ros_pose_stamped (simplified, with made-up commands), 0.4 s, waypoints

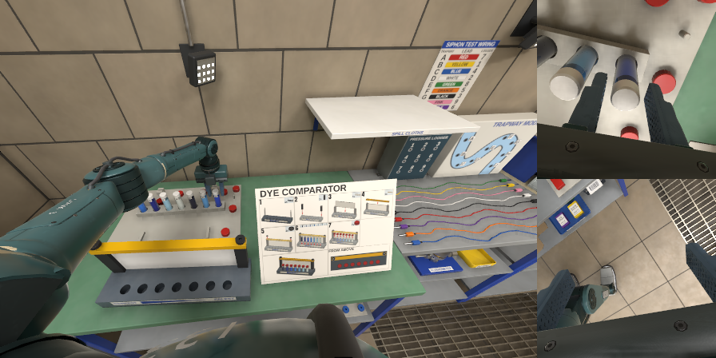R 201 -368 864, 33 1 -94, -2 -100 -1, 110. L 597 367 897, 0 1 -100, 35 -94 -1, 38. Base. Head 15 40. Camera 111 22 1438, 74 20 -64, 26 -97 0
right_pose: {position: {x: 0.2009, y: -0.3685, z: 0.8636}, orientation: {x: -0.986, y: 0.009, z: -0.167, w: 0.005}}
right_gripper: {position: 0.1100}
left_pose: {position: {x: 0.5968, y: 0.3672, z: 0.8969}, orientation: {x: -0.984, y: -0.176, z: 0.001, w: 0.007}}
left_gripper: {position: 0.0383}
base: {forward: 0.0000, left: 0.0000, turn_left: 0.000}
head: {pan: 0.262, tilt: 0.700}

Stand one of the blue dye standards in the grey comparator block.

right_pose: {position: {x: 0.2008, y: -0.3685, z: 0.8636}, orientation: {x: -0.986, y: 0.009, z: -0.167, w: 0.005}}
left_gripper: {position: 0.0022}
base: {forward: 0.0000, left: 0.0002, turn_left: 0.000}
